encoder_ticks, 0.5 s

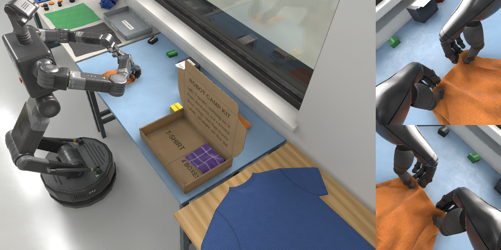R joints 69 24 -88 81 61 -51 42, 525 -13 29, -20 13 -97, 90 42 -13, 3, tips 17 44 120, 21 62 125, 4 62 124, -12 59 122, -28 60 109. L joints 55 31 -65 86 56 -60 28, 525 88 30, -20 -12 -97, -90 41 13, 1, tips 17 -46 120, 21 -63 125, 4 -61 124, -13 -59 122, -28 -61 109. Torso joints 320. Base. Camera -137 -1611 1385, 39 55 -74, 82 -57 1
2837,2320,1052,2970,2741,1471,2526,3,17,44,120,21,62,125,4,62,124,-12,59,122,-28,60,109,2673,2404,1307,3022,2685,1365,2366,1,17,-46,120,21,-63,125,4,-61,124,-13,-59,122,-28,-61,109,320,0,0,2048

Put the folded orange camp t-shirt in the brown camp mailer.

2833,2328,1053,2979,2739,1483,2514,0,19,65,110,20,44,118,4,54,122,-12,56,122,-28,58,109,2669,2411,1309,3028,2693,1373,2351,0,19,-64,110,20,-45,118,5,-53,121,-13,-57,122,-28,-59,109,320,0,0,2048
